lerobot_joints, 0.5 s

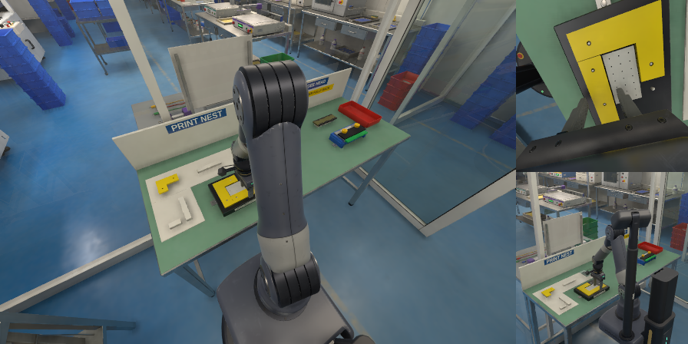R joints 12 32 107 0 41 -102, 418 -79 53, 0 -1 -100, 100 0 0, 54. Torso joints 474. Base. Camera 8 113 692, 56 -33 -76, -51 -86 0
{"j1.pos": 12.2, "j2.pos": 32.0, "j3.pos": 106.9, "j4.pos": -0.5, "j5.pos": 41.0, "j6.pos": -101.7, "grip.pos": 49, "t1.pos": 473.9, "forward.pos": 0.0, "left.pos": 0.0, "turn_left.pos": 0.0}

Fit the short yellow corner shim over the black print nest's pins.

{"j1.pos": 2.3, "j2.pos": 27.8, "j3.pos": 107.3, "j4.pos": 0.2, "j5.pos": 29.7, "j6.pos": -92.2, "grip.pos": 59, "t1.pos": 473.9, "forward.pos": 0.0, "left.pos": 0.2, "turn_left.pos": 0.0}
